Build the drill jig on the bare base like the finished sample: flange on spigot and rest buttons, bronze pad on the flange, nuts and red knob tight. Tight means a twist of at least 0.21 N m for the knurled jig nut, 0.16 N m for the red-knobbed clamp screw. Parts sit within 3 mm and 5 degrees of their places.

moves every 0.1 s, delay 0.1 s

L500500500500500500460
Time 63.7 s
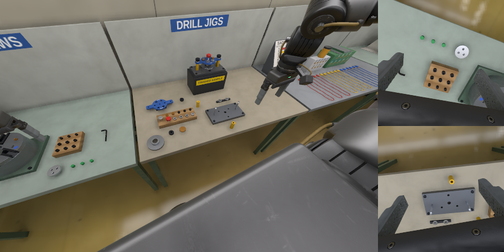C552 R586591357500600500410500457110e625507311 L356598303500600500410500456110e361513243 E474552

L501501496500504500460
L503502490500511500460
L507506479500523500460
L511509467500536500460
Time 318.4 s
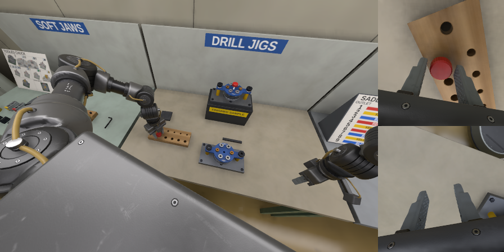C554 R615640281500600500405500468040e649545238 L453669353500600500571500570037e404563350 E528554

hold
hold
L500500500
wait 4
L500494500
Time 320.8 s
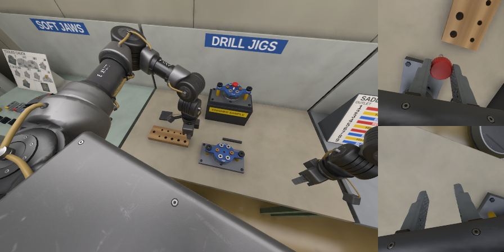C554 R615640281500600500405500468040e649545238 L503642336499600500513500599030e452547360 E528554

L552487482500480499500
L552488482499480500500e554484485
L552488482500480500500e555482481
L552488482500480500500e550486480
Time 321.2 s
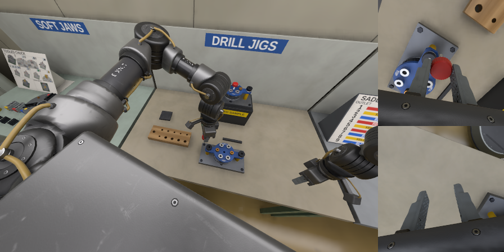C554 R615640281500600500405500468040e649545238 L523638329500600499487501599030e472544356 E528554

L551489481500480500500e545496480
L547497483500482499500e541505480
L540508486500485499500e536510481
L528523490500489499500
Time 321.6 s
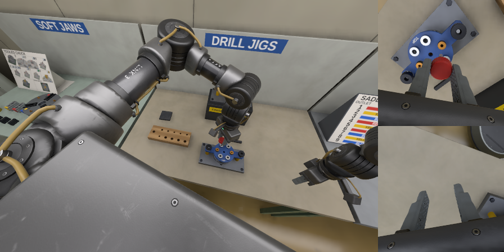C554 R615640281500600500405500468040e649545238 L542635323500600500462500593030e490541349 E528554

L516530495500494500500
L506529498
L501522500
L499511500
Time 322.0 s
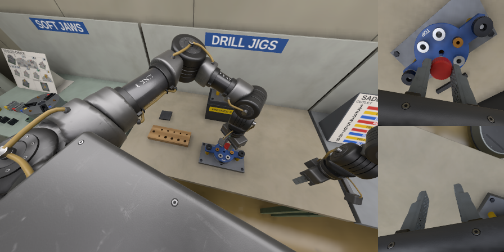C554 R615639281500600500405500468040e648544238 L548644321500600500455500590030e498548344 E528554

hold
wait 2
L500500500
L500501500500499500500
L500503500
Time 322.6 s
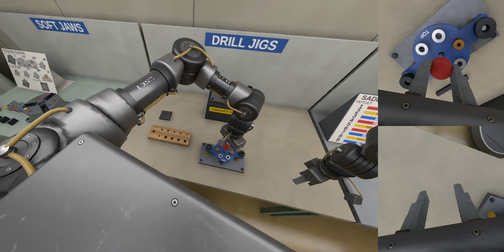C554 R615639281500600500405500468040e649544238 L548646321500600500456500590030e498550344 E528554

L500504500
L500505500
L500505500
L500505500
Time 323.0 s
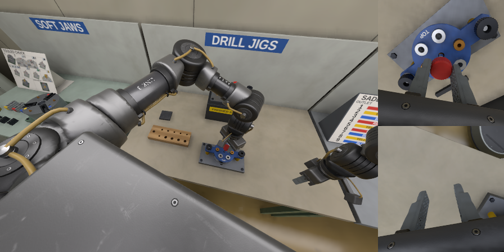C554 R615639281500600500405500468040e649544238 L548647321500600500455500589030e499552344 E528554

L500505500
L499505500
L499505500
L500505500
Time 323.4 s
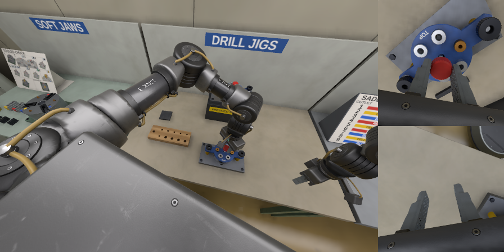C554 R615639281500600500405500468040e649544238 L548650321500600500455500589030e499553344 E528554

hold
hold
hold
L500501500500522500500
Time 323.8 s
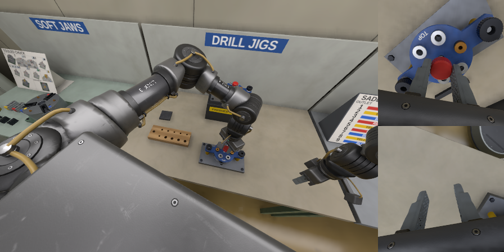C554 R615639281500600500405500468040e649544238 L548651321500600500455500589030e499554344 E528554

L500501500500544500500e505488497
L500501500500558500500
L500501500500560500500
L500501500500559500500e506485496
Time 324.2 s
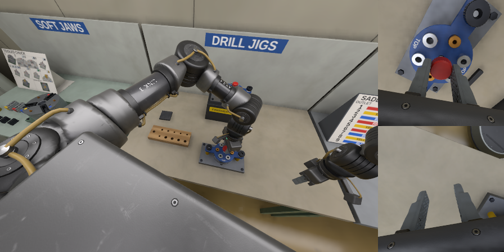C554 R615639281500600500405500468040e649545238 L548651321500600500498500600030e500551343 E528554

L500501500500559500500
L500501500500560499500
L500501500500560499500e506484494
L500501500500560500500
